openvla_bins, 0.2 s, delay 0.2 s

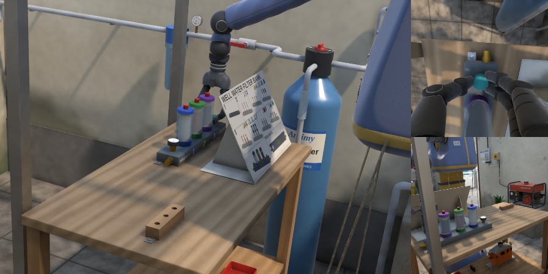R 29 -86 2322, -10 93 35, 91 22 -35, 20, tips 0 -22 175, 15 19 177, -15 21 177. Base. Camera 798, 8 -93 -35

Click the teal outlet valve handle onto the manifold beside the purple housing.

129 116 125 127 129 127 8 128 128 128 128 128 128 128 128 128 128 128 128
